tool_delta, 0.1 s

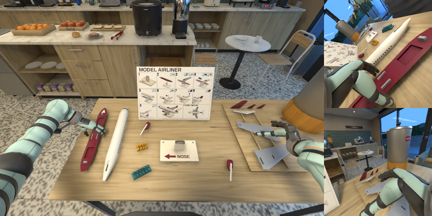R 400 428 314, -38 65 66, 87 0 50, 81, tips 13 -10 103, 18 89 104, 3 90 105. L -350 604 406, 0 100 0, -100 0 -4, 68, tips 13 1 105, 17 -80 106, 4 -79 105. Base. Head 0 42. Camera 631, 0 71 70, 100 0 0

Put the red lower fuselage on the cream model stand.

R500500500t500500500i500500500m500500500 L500500505500500500501t500500500m500500500 B500500500
